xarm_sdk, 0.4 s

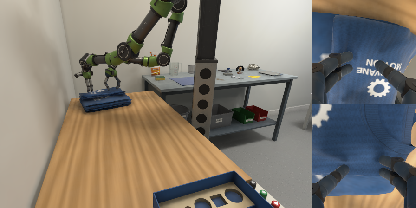R 549 -86 916, -8 7 -99, -73 -68 1, 49, tips 0 -34 146, 12 33 147, -12 32 147. L 705 -5 919, 5 -8 -100, 66 -75 9, 36, tips 0 27 145, 12 -26 147, -12 -26 147. Base. Camera -36 1163 1284, 18 -92 -35, -98 -19 0
right.set_servo_cartesian([549.3, -85.8, 915.6, 179.4, 5.9, -47.2])
right.set_gripper_position(330)
right.move_thumb(0.0, -33.5, 145.8)
right.move_index(11.5, 32.8, 146.8)
right.move_middle(-11.5, 32.1, 146.8)
left.set_servo_cartesian([705.2, -5.3, 918.9, 175.0, 0.9, 41.5])
left.set_gripper_position(243)
left.move_thumb(0.0, 27.0, 145.3)
left.move_index(11.5, -26.1, 146.8)
left.move_middle(-11.5, -26.1, 146.7)
base.move(0.0, 0.0, 0.0)

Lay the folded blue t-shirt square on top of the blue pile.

right.set_servo_cartesian([549.4, -85.2, 922.2, 178.7, 3.9, -33.9])
right.set_gripper_position(227)
right.move_thumb(0.0, -22.4, 143.7)
right.move_index(11.5, 24.3, 145.4)
right.move_middle(-11.5, 23.2, 145.6)
left.set_servo_cartesian([701.7, -1.0, 926.7, 173.3, 1.4, 42.1])
left.set_gripper_position(241)
left.move_thumb(0.0, 26.5, 146.0)
left.move_index(11.5, -25.6, 146.9)
left.move_middle(-11.5, -26.4, 146.8)
base.move(-0.1, 0.1, 0.0)
